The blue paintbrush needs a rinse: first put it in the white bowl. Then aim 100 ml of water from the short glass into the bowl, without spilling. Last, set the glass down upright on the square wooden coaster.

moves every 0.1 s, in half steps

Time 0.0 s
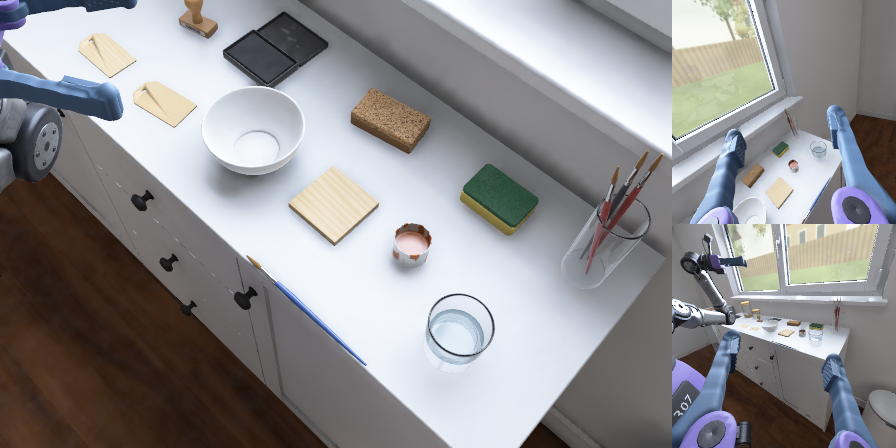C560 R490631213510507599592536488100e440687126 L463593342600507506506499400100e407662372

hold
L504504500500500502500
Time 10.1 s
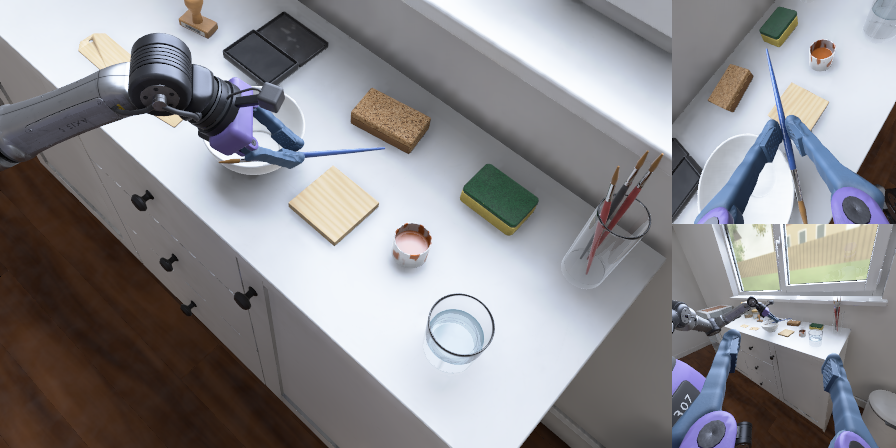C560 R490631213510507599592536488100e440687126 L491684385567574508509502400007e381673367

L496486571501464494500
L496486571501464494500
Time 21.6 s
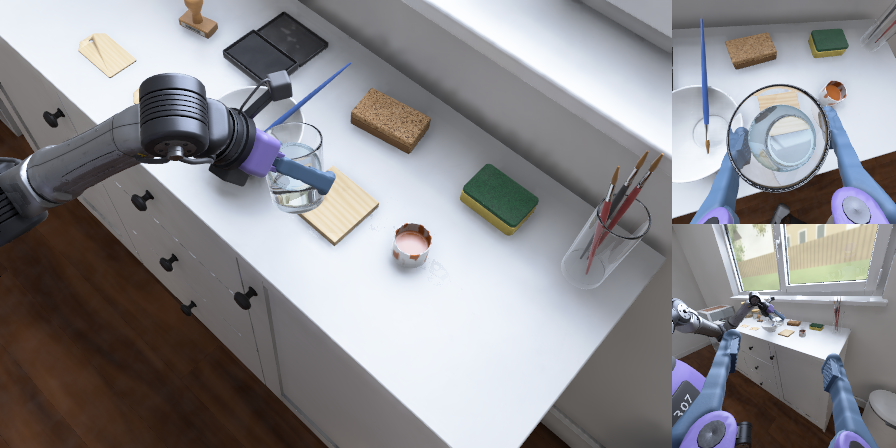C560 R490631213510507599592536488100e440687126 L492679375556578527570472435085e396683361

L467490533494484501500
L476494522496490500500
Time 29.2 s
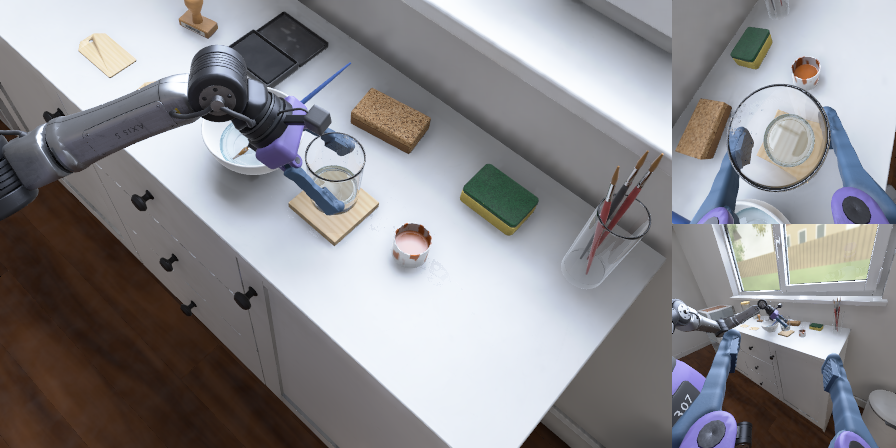C560 R490631213510507599592536488100e441687125 L507691378569572488483499401085e395677366

L500496502502500500500
L500498502
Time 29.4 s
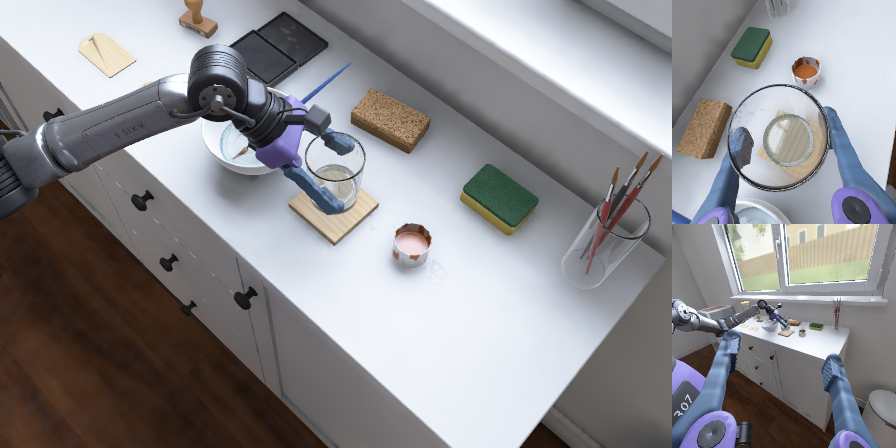C560 R490631213510507599592536488100e441687126 L507691378569572488483500401085e395677366

L500504500
L498510498
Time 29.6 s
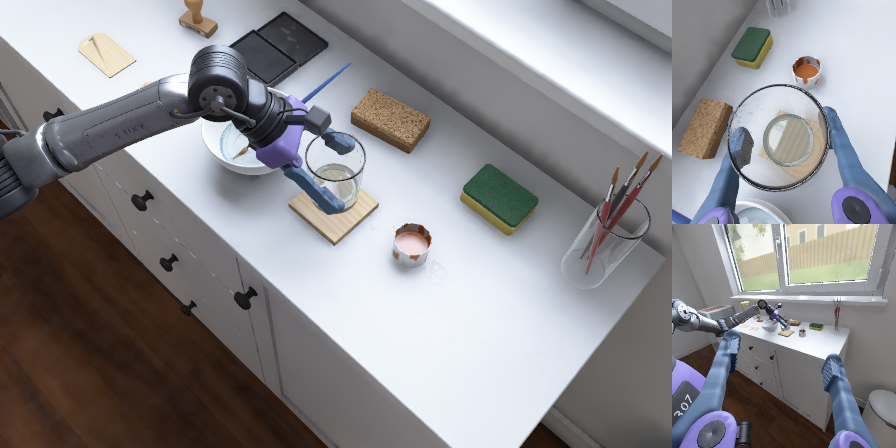C560 R490631213510507599592536488100e441687126 L507691378569572489483500401085e395677366

L498516498
L500520498
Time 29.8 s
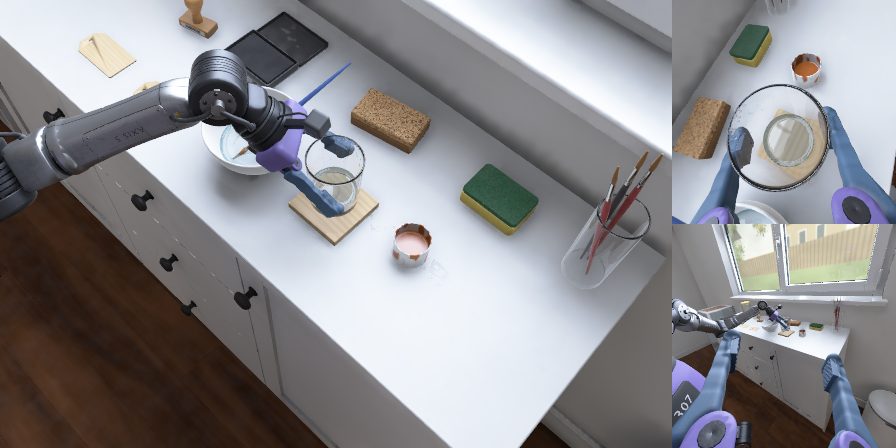C560 R490631213510507599592536488100e441687126 L507693378569572489483500401085e395678365

L500520500
L498514500
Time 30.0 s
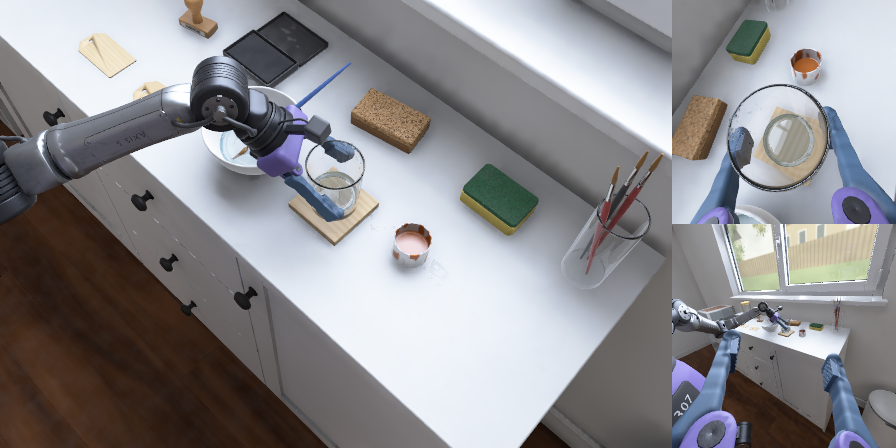C560 R490631213510507599592536488100e441687126 L507696378569572489483500401085e395679365

L498508500
L500504500
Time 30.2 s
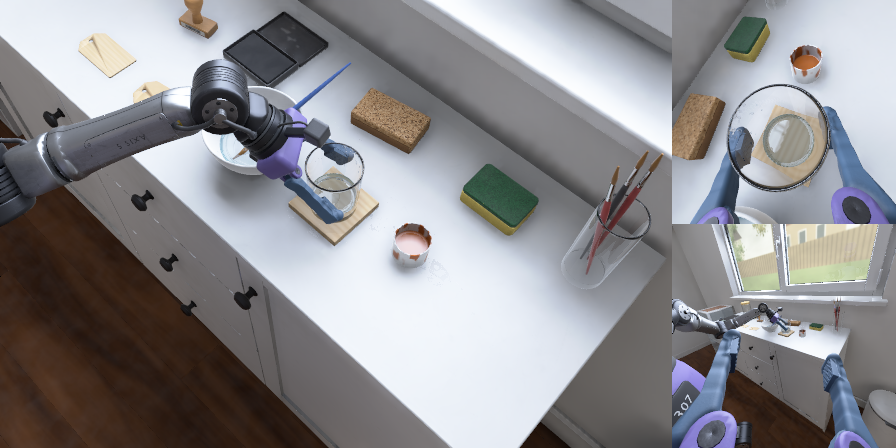C560 R490631213510507599592536488100e441687126 L507697378569572489483500401085e394679364

hold
hold
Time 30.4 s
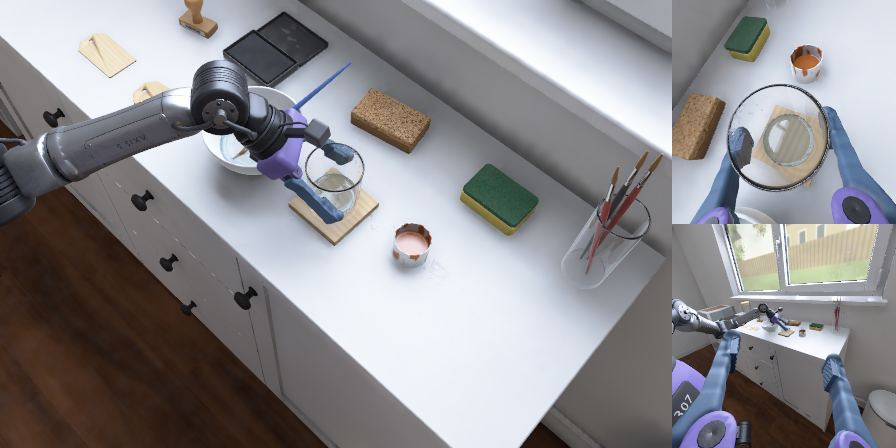C560 R489631213510507599592536488100e441687126 L507697378569572489483500401085e394679364

L500502498500500500515
hold
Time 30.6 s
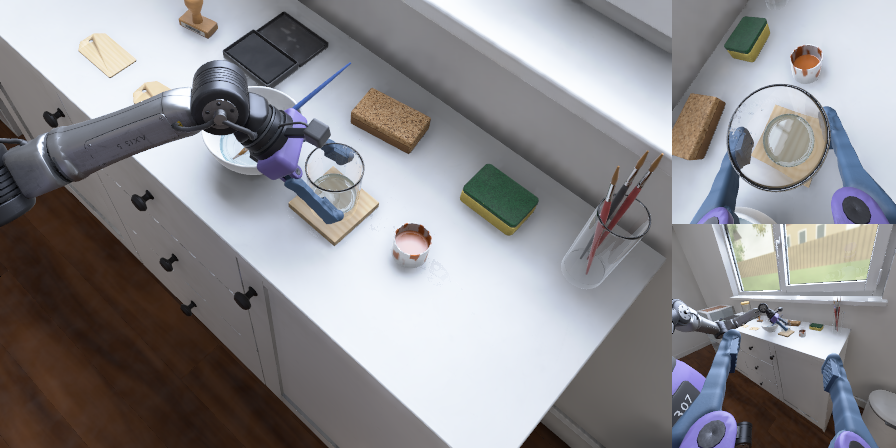C560 R490631213510507599592536488100e441687126 L507697378569572489483501401085e394679364

hold
L500502500
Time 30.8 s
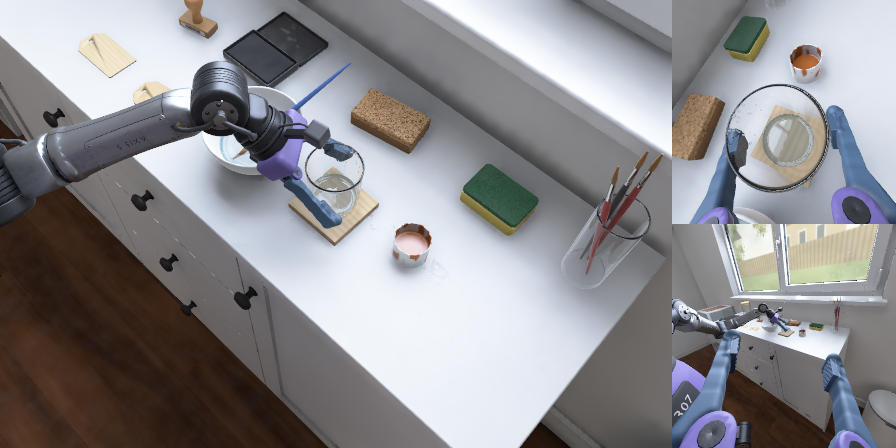C560 R490631213510507599592536488100e441687126 L507697378569572489483500401100e394679364

hold
hold
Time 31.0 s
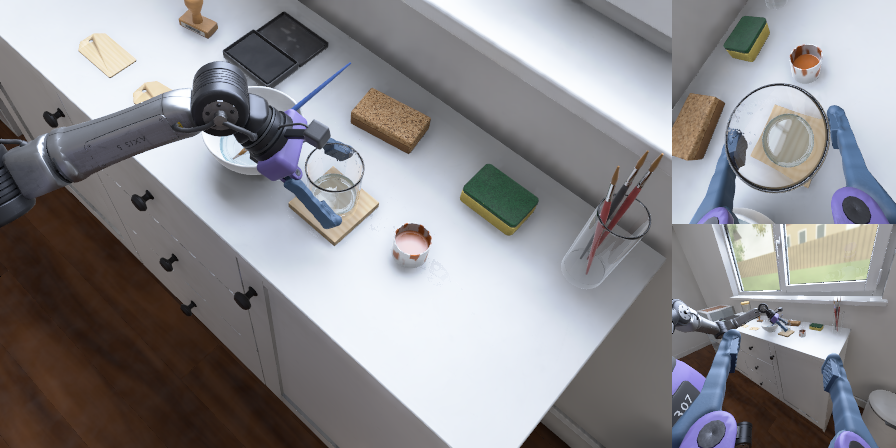C560 R490631213510507599592536488100e441687126 L507697378569572489483500401100e394679364

L496496500
L490490501
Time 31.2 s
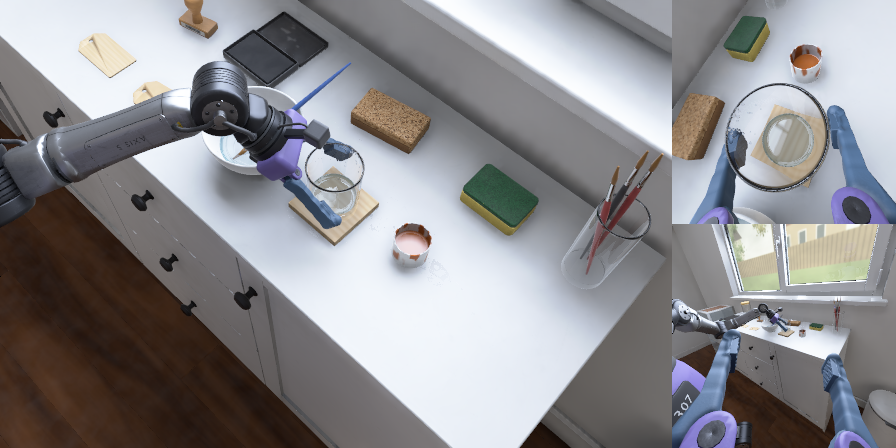C560 R490631213510507599592536488100e441687126 L507697378569572489483500401100e394679364

L482480504
L470468507
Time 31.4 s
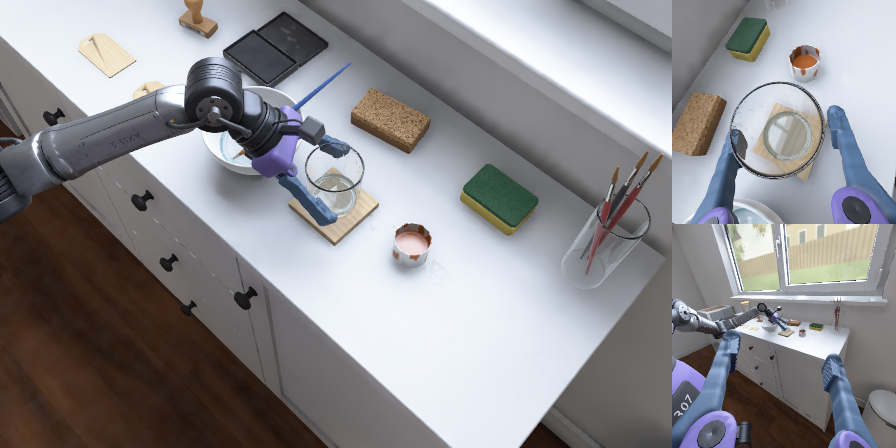C560 R490631213510507599592536488100e441687126 L505695378569572489483500401100e392679365

L461456508
L455448508e476494502
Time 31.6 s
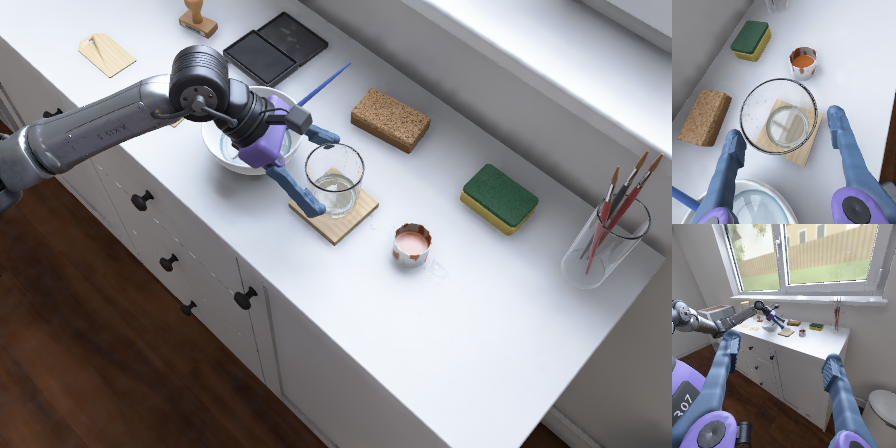C560 R490631213510507599592536488100e441687126 L500690379569571489484501401100e389678365

L453438508
L453430508
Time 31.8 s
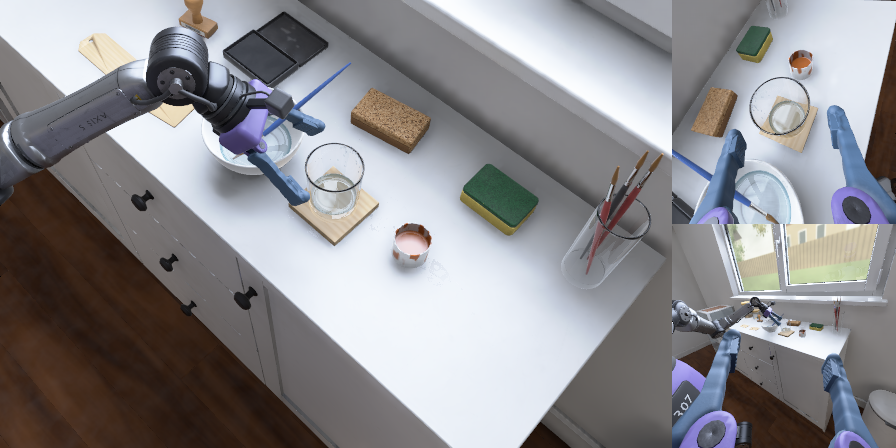C560 R490631213510507599592536488100e440687126 L495683380569571489484501401100e387677365

L455422508
L459414508
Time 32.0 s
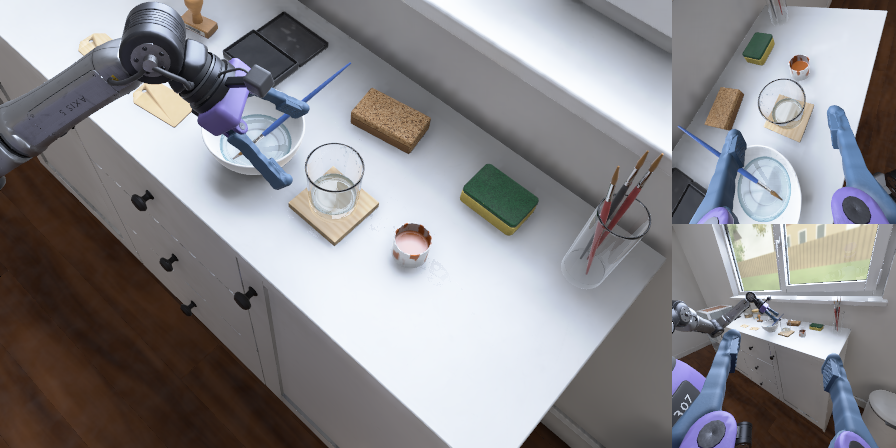C560 R490631213510507599592536488100e440687126 L490675381569571489484501401100e385675366

L463416507
L466424507
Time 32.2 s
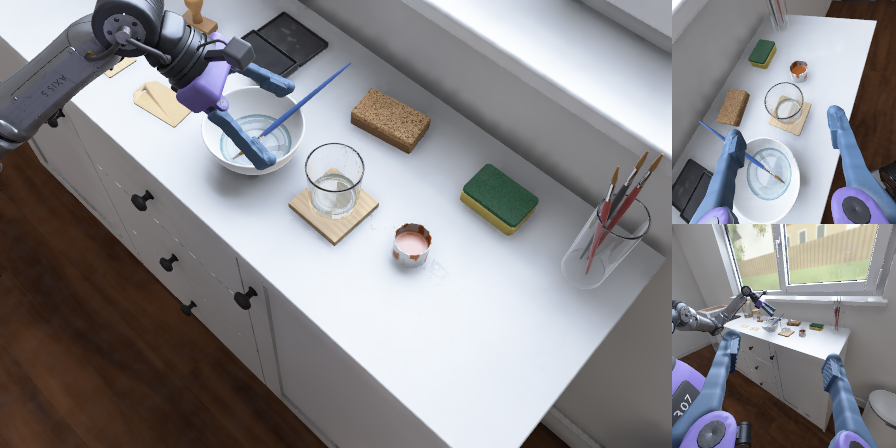C560 R490631213510507599592536488100e440687126 L485665381569571489484501401100e385672368

L474440504
L484458503
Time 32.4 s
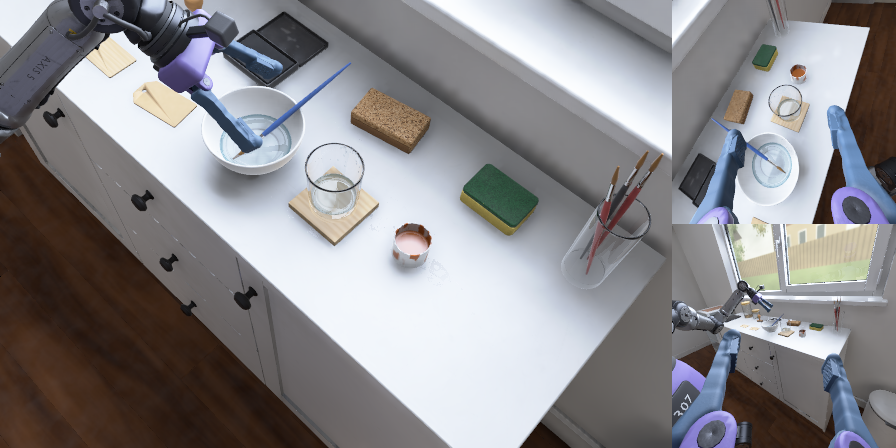C560 R489631213510507599592536488100e440687126 L482658382569572489484501401100e385670369

L492476503
hold
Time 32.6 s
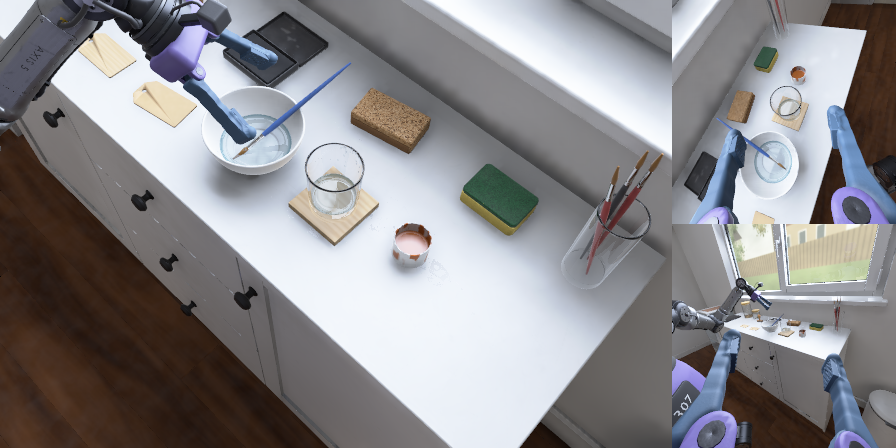C560 R490631213510507599592536488100e440687126 L481655382569572489483501401100e386669370

hold
L500500500
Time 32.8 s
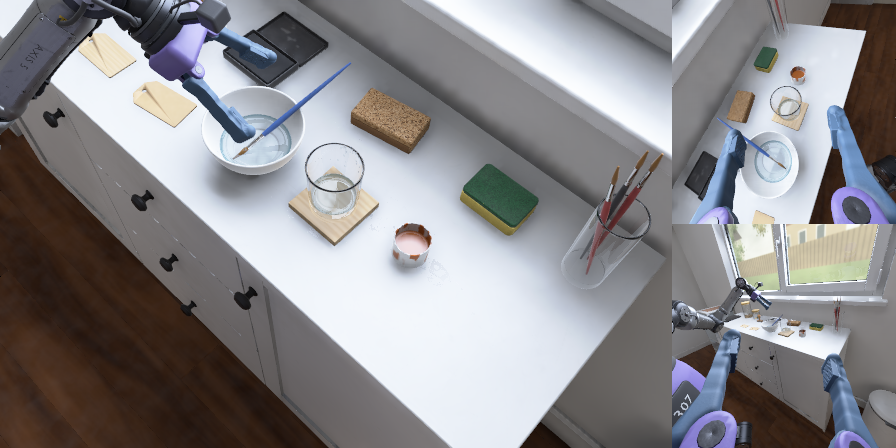C560 R490631213510507599592536488100e440687126 L481655382569572489483500401100e386669370

hold
hold
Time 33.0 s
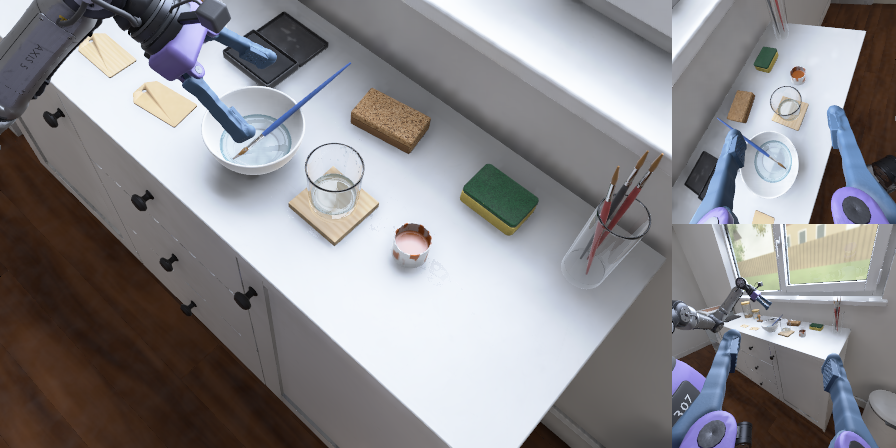C560 R490631213510507599592536488100e440687126 L481655382569572489483500401100e386669370

hold
hold
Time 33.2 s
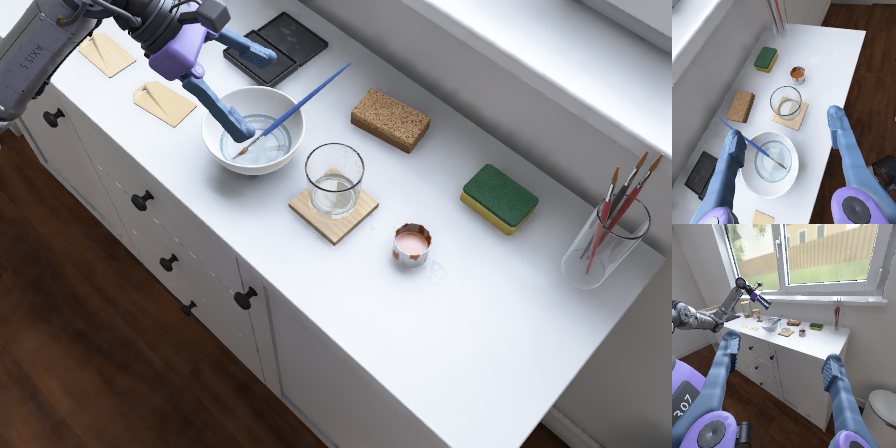C560 R490631213510507599592536488100e440687126 L481655382569572489483500401100e386669370

hold
hold
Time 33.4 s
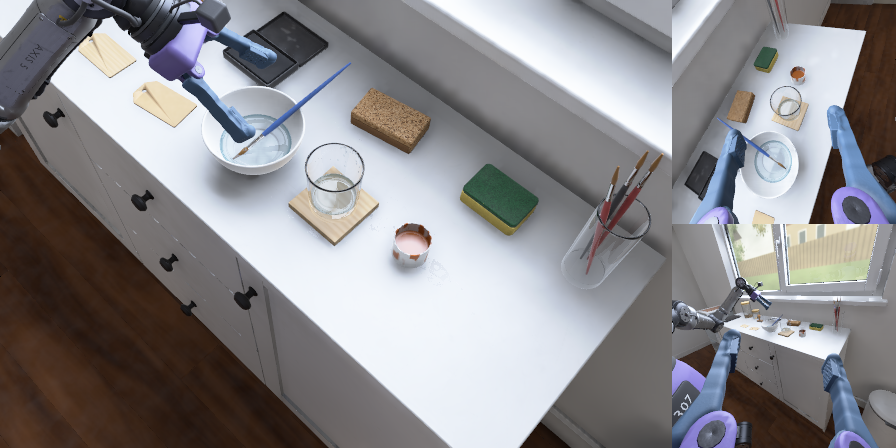C560 R490631213510507599592536488100e440687126 L481655382569572489483500401100e386669370

hold
hold
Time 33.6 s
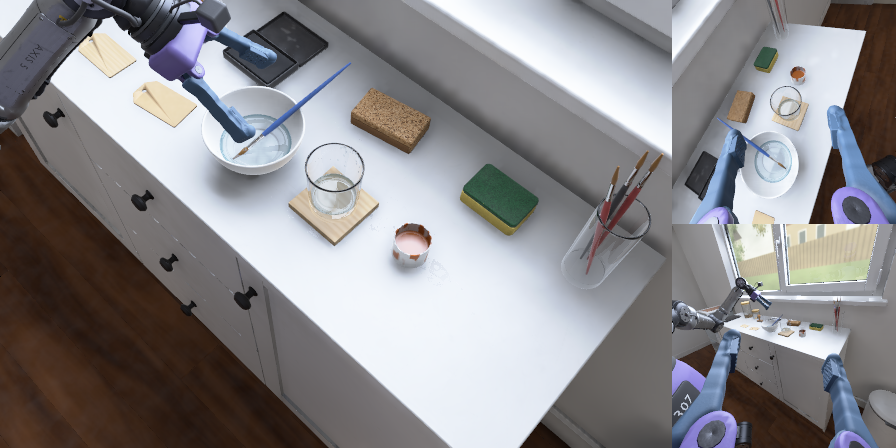C560 R490631213510507599592536488100e440687126 L481655382569572489483500401100e386669370

hold
hold
